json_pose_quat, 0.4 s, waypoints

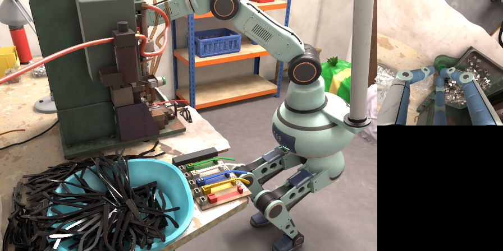R 541 -357 69, 13 0 -99, 1 100 0, 10, tips 0 -21 147, 8 5 145, -9 4 146. Base. Camera 847 926 593, -34 -80 -49, -92 40 -3
{"arm": {"position": [0.541, -0.357, 0.069], "rotation": [0.068, 0.006, 0.998, -0.001], "gripper": 0.010, "thumb": [0.000, -0.021, 0.147], "index": [0.008, 0.005, 0.145], "middle": [-0.009, 0.004, 0.146]}, "base": [0.000, 0.000, 0.000]}

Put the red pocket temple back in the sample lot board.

{"arm": {"position": [0.473, -0.275, 0.093], "rotation": [0.067, 0.006, 0.998, 0.000], "gripper": 0.011, "index": [0.009, 0.005, 0.147], "middle": [-0.008, 0.004, 0.146]}}
